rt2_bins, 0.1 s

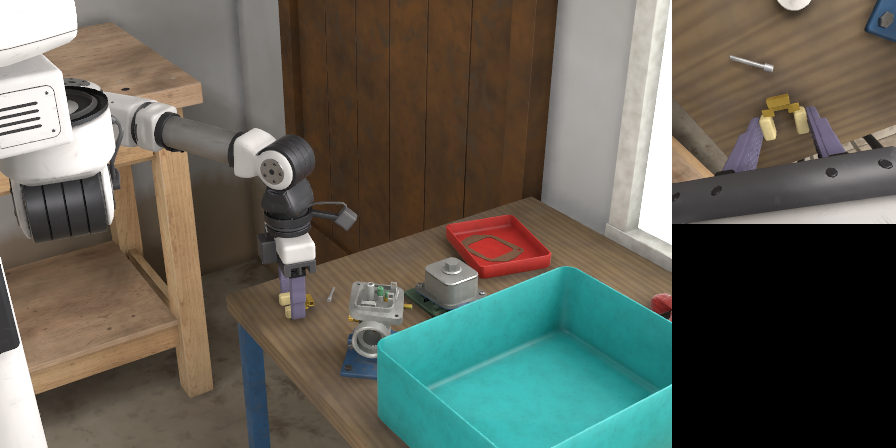R 553 47 15, -1 -1 -100, -23 -97 1, 50. Base. Camera 25 -997 758, 44 76 -47, 86 -52 -3

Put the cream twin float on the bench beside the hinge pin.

0 128 128 128 128 128 128 124 128 128 128
